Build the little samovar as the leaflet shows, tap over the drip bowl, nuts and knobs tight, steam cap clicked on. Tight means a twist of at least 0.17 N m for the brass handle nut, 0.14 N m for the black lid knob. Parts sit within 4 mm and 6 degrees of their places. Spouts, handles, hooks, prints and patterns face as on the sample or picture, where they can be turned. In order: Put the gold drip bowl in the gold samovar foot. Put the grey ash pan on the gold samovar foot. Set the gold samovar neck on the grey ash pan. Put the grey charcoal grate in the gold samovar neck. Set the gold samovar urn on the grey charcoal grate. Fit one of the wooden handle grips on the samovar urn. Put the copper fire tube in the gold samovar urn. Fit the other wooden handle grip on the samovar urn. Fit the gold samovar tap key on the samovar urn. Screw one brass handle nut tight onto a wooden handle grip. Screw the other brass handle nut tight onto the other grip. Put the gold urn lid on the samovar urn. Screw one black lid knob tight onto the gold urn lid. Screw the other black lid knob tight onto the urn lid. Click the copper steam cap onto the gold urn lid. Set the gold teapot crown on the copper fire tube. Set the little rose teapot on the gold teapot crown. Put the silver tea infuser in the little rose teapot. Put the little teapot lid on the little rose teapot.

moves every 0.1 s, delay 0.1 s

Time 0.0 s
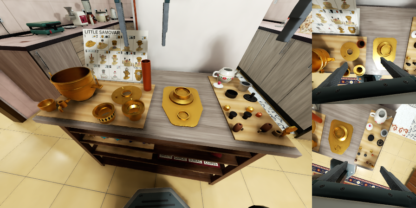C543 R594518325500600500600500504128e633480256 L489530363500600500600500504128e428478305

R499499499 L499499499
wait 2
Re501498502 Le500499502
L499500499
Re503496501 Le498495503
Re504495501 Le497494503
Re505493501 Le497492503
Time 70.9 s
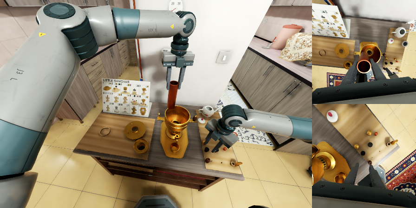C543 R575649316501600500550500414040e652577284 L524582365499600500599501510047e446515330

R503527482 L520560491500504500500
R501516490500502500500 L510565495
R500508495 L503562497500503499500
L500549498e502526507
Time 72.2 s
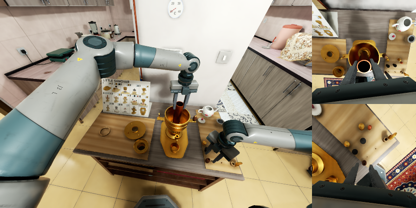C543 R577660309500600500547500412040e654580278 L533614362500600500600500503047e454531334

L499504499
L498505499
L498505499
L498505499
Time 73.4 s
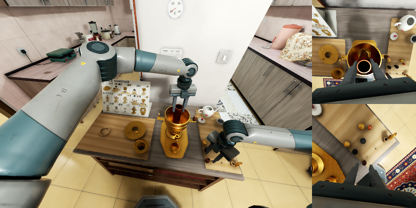C543 R577660309500600500547500412040e654580278 L533620362500600500600500503047e454535335

L499505498
L499505499
L499506499
L499506499
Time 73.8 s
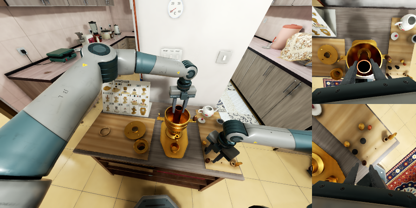C543 R577660309500600500547500412040e654580278 L533622362499600500600501503047e454536335

L499506499
L499505499
L499504498
hold
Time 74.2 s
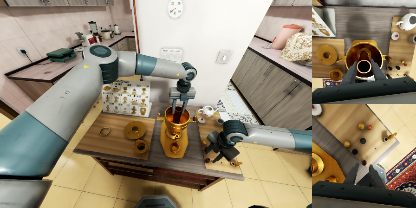C543 R577660309500600500547500412040e654580278 L533625362500600500600500503047e454538336

hold
hold
hold
L499501499500500500515
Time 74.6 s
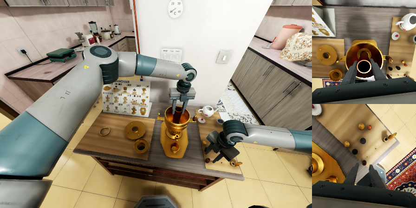C543 R577660309500600500547500412040e654580278 L533625362500600501600500503047e454538336

hold
hold
hold
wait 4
R499510498 L499486499
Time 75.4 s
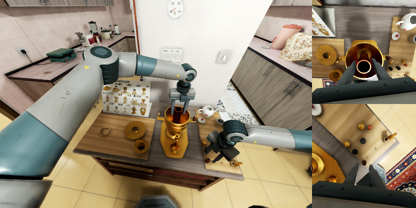C543 R577660309500600500547500412040e654580278 L533625362499600501600500503062e454538336

R500520498 L498473499
R500529498500500501500 L496461499
R500530499 L491458498500501500500
R499526498 L479465499500504500500
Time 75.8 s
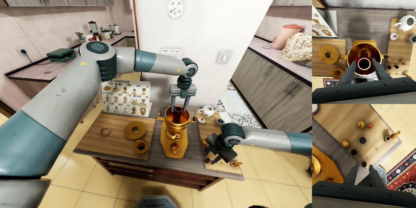C543 R577667309500600500547500412040e654582278 L533618362500600501600500503062e454535335

R499519499 L466476500500506500513
R499511499 L450491502500507500500e455492501
L437504503500508500500e444499501
L430516503499509500500e438506500
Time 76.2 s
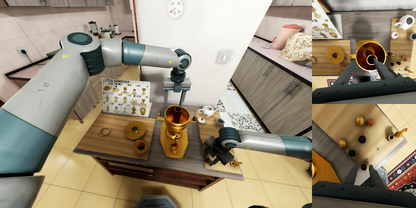C543 R577673309499600500547500412040e653585277 L522611363500600501600500497075e444529335

R499500499500500499460 L428524502499509500500
L429530502499510500500
L430534502500510500500
L431537502500510500500
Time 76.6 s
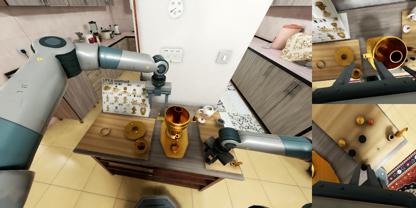C543 R577673309500600500547500412022e653585277 L500618364500600501599500487075e424532335

L432539502500510500500e445522490
L433542502499510501500
L435543502500510500500
L437546502500510500500
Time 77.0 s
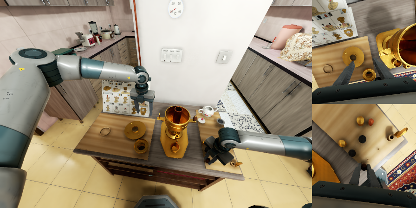C543 R577673309500600500547500412022e653586277 L479631365500600500597500476075e406539332

L438547502500510500500
L442549502500510500500
L446551502500510501500
L455549501500509501500e479527490
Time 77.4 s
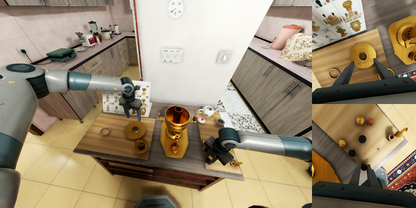C543 R577673309500600500547500412022e654586277 L460647366501600500594499465075e391548327

L464545501500509500500
L476538500500508500500
L485529500500507500500
L492519499
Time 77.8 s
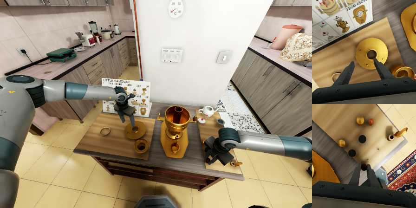C543 R577673309500600500547500412022e654586277 L449661367501600500590499456075e385557324

L496509499501503500500
hold
L500500499
L500499499500500500500
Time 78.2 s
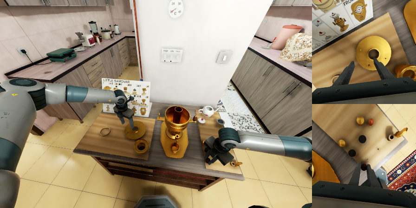C543 R577673309500600500547500412022e654586277 L447665367500600500588500453075e384560323

hold
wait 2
L501499499
R500500500
hold
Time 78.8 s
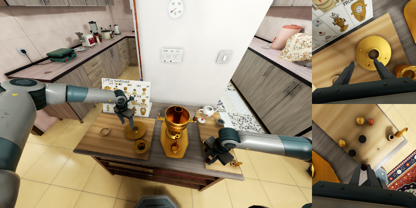C543 R577673309500600500547500412022e654586277 L447665367500600500588500453075e384560323

hold
hold
R500485500
R499470500
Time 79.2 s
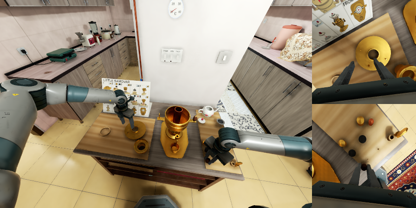C543 R578673309500600500547500412022e654586278 L448665367500600500588500453075e385560324

R494449503501498500500e502479509
R488436507500495500500
R479430515500491500500
R470430522499489500500
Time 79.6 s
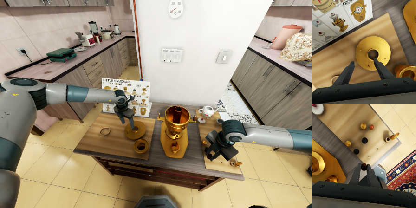C543 R575658311500600501549501413022e654580279 L448665367500600500588500453075e384559324

R462434529500488500500 L499499500
R455439534500487500500
R450444538500486500500
R447449540500486500500e448484567
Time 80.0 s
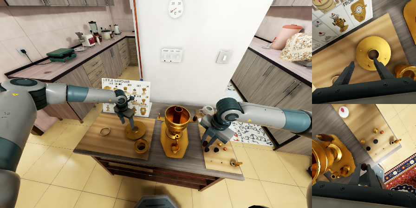C543 R564637320500600500560501420022e647576294 L448665367500600500588500453075e384559323

R444454543500486500500
R442458544500486500500
R440463545500485500500e441474555
R439467547501485500500e439468550
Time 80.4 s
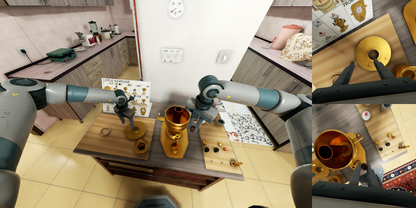C543 R546623334500600500572500431022e631571315 L448665367500600500588500453075e385559323

R439471548501485500500e439470544
R438476549501486500500
R437482549501486500500
R438489548501487500500
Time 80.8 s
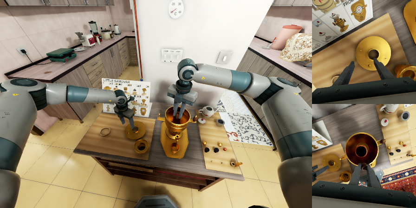C543 R527615350500600499582499443022e611562330 L448665367500600500588500453075e385560323

R444499544502487500500
R453508537502488501500
R468517526502489501500
R481521515501491501500
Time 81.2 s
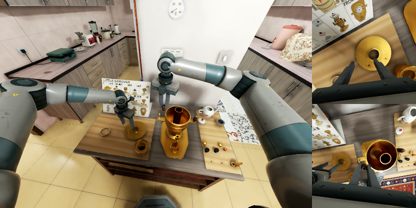C543 R510614363501600500590499456022e591560338 L448666367500600500588500453075e385560323

R492517507
hold
R500503500
hold
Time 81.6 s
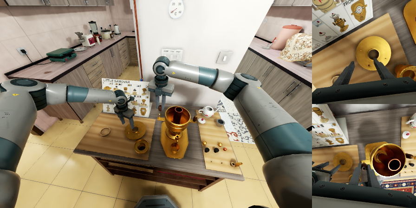C543 R506619366500600500592500461022e586563339 L448665367500600500588500453075e385560323

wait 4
R502499499
hold
hold
R501499498
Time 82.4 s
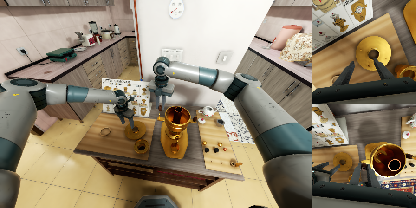C543 R506620366500600500592500461022e586563339 L448665367500600500588500453075e385560323

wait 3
R500500498
R500501497
R499503495
R498503494
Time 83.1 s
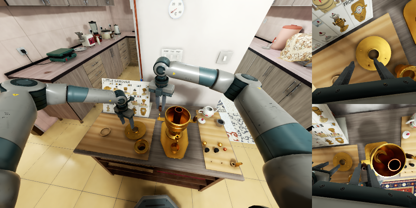C543 R506620366500600500592500461022e586563339 L448665367500600500588500453075e385560323

R498504494500499500500
R498504494
R499505495
R499505496
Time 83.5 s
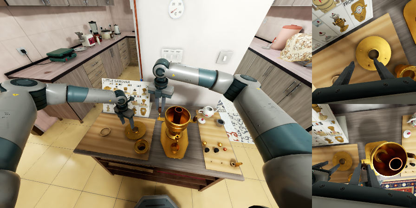C543 R506621364500600500593500462022e586564339 L448665367500600500588500453075e385560323

R500505497
R500506498
R500506498
R501507499
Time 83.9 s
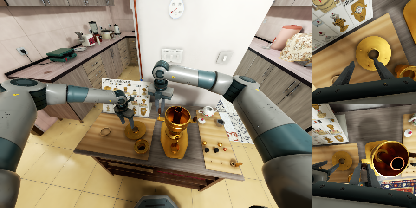C543 R505623364500600500593500462022e586566339 L448665367500600500588500453075e385560323

R501506499
R501506499
R501506498
R500507498
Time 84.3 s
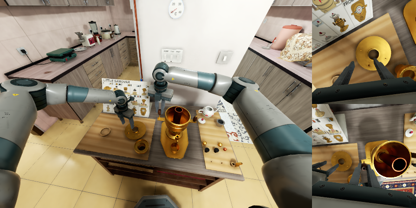C543 R505626364500600500593500462022e586567339 L448665367500600500588500453075e385560323

R500507498
R500507499
R501506499
R501506499
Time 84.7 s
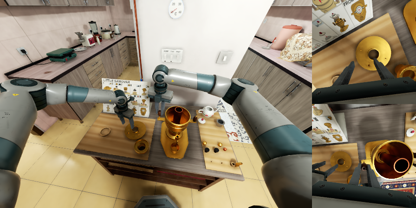C543 R505628364500600500593500462022e586568339 L448665367500600500588500453075e385560323

R501506499
R500506499
R500506499
R500506499
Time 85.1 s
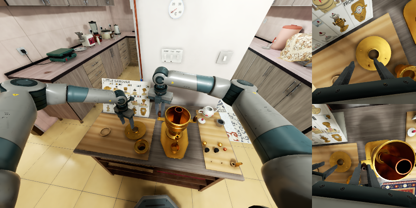C543 R505630364500600500593500462022e586570339 L448665367500600500588500453075e385560323

R500506499
R501506499
R501507499
R501507499
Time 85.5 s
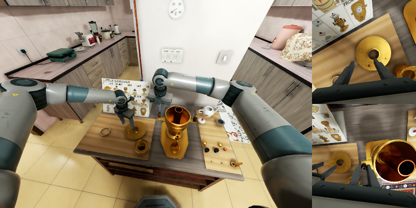C543 R505633364500600500593500462022e586571339 L448665367500600500588500453075e385560323

R501507499
R501506499
R501506499
R500506499
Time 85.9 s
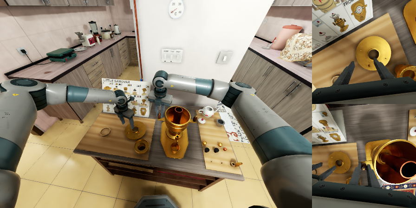C543 R505635364500600500593500462022e586572338 L448665367500600500588500453075e385560323

R500505499
hold
hold
R501499499
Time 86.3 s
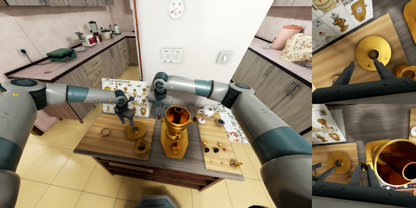C543 R505637364500600500593500462022e586573338 L448665367500600500588500453075e385560323

hold
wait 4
R500499498500500500514
hold
hold
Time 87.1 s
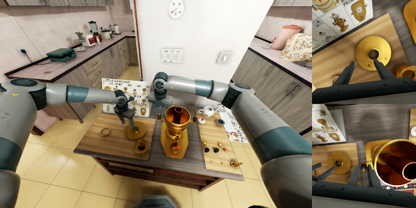C543 R505637364500600500593500462036e587573338 L448665367500600500588500453075e385560323

hold
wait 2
R501485499
R501470499500501500500
R504452497500503500500
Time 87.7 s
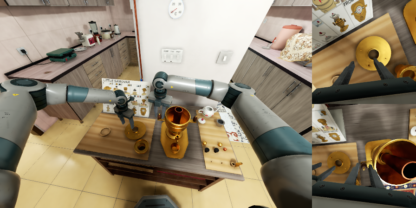C543 R505635364500600500593500462036e586573338 L448665367500600500588500453075e385560323

R510443494500506500490
R521444487500509500500
R534451481500512500500e533465492
R550464473500515500500e548467485
